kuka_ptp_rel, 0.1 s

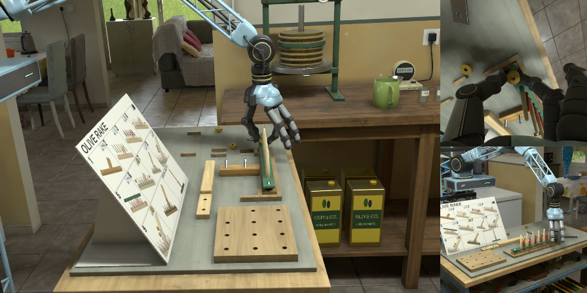R joints -22 65 -15 68 19 48 34, 876 197 74, 1 1 -100, 85 -52 0, 22, tips 0 -24 175, 30 103 172, 0 20 177, -30 102 173. Torso joints 675. Base. Camera 835 -1228 565, -6 94 -34, 100 5 -5

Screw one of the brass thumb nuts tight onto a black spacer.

PTP_REL {A1 -0.89, A2 0.10, A3 -1.73, A4 0.36, A5 2.31, A6 0.01, A7 7.90}
GRIP(19.9)
SET_thumb({thumb_x 0.0, thumb_y -2.1, thumb_z 0.1})
SET_index({index_x 0.0, index_y 1.9, index_z -0.7})
SET_middle({middle_x 0.0, middle_y 3.0, middle_z 1.0})
SET_ring({ring_x 0.0, ring_y 1.5, ring_z -0.6})
